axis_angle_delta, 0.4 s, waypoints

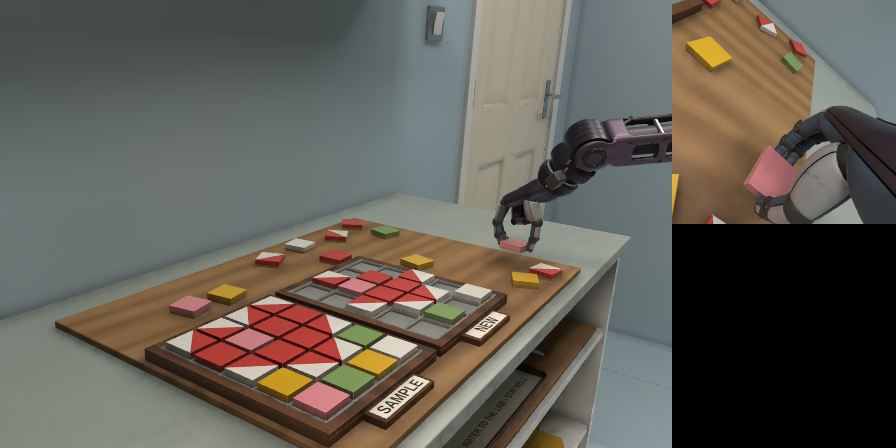R 526 -326 52, 0 0 -100, 99 -11 0, 36, tips 13 13 104, 20 62 105, 6 61 105, -8 34 53, -18 33 48. Base. Camera 101 652 360, 62 -74 -27, -76 -65 4

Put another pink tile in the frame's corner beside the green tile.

position: -1.1 8.8 1.2; rotation: 0.01 -0.01 1.00 2.7; gripper: 2.1; thumb: 0.1 1.3 -0.2; index: -0.1 -0.6 -0.1; middle: 0.0 -0.7 -0.2; ring: 0.0 0.0 -0.2; little: 0.0 0.0 -0.3
